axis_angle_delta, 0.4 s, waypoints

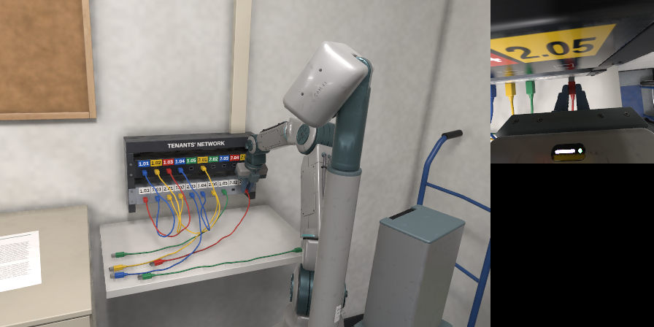R 644 -252 131, 40 -12 -91, -29 -96 -1, 13. Base. Camera -416 627 660, 74 -61 -30, -62 -78 5

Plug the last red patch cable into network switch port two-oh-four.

position: 1.0 -0.4 0.0; rotation: -0.40 -0.92 0.02 1.2; gripper: 0.0
base: 0.0 0.0 0.0
